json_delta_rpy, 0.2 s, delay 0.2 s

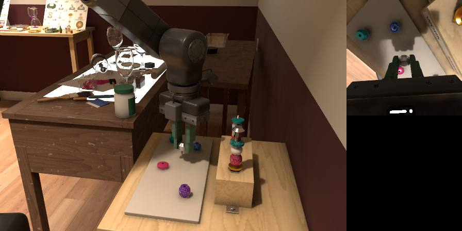R 480 276 852, 0 0 -100, 70 -71 0, 24. Camera 435 -389 1204, 3 92 -38, 100 -3 0

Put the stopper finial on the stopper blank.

{"arm": {"position": {"x": 14.4, "y": -0.9, "z": 21.1}, "rotation": {"roll": 0.0, "pitch": 0.1, "yaw": 7.8}, "grip": 0.09}}
